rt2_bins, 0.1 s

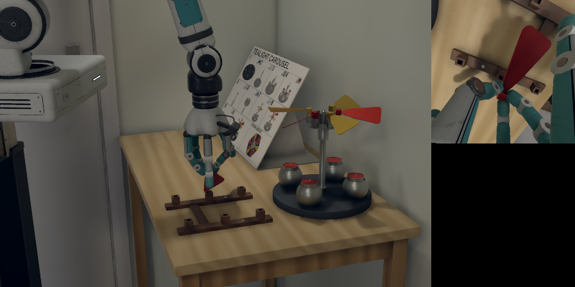R 420 124 870, 0 0 -100, -99 11 0, 12, tips 0 -12 147, 101 -33 139, 7 10 147, -10 14 146, -100 -32 139. Base. Camera 655 -1158 1357, -16 94 -31, 99 16 -3

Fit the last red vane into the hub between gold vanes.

0 129 124 143 128 128 98 255 128 128 128 128 128 128 128 128 128 128 128 128 130 129 129 128 128 128
